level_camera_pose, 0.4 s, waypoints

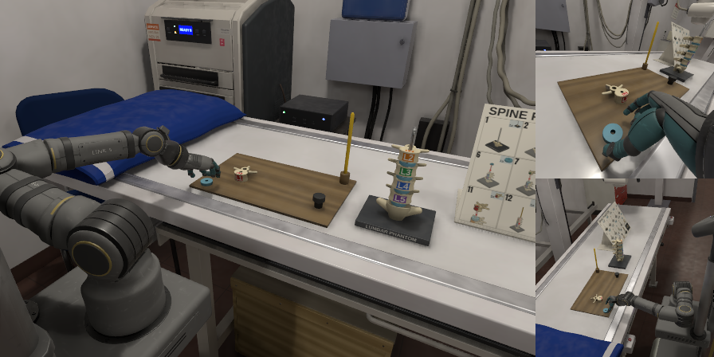R -172 473 904, 1 83 56, 100 0 0, 40, tips 13 3 104, 12 75 106, 6 37 62. Base. Camera 515, 0 47 88, 100 -1 0
R457618476501583556600500500040t500500500i500500500m500500500 B500500500

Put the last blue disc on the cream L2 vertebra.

R457620477501583556600500500036t500503500i500498500
